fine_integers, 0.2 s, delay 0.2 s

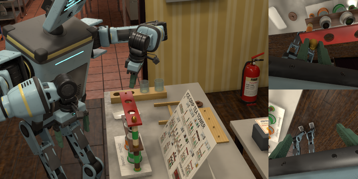R 419 -270 317, 0 0 -100, -10 -100 0, 110. L 386 133 340, -19 -8 -98, 37 -93 0, 21. Base. Camera 1239 -924 1055, -55 68 -48, 80 60 -6
41944,-26995,31655,31378,-1524,-8,11000,38557,13315,33983,30271,5836,-3081,2150,0,0,0

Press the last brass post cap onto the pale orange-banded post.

41923,-26998,31679,31377,-1527,-2,11000,36371,13374,33774,30891,2882,-3166,1160,-14,-13,1
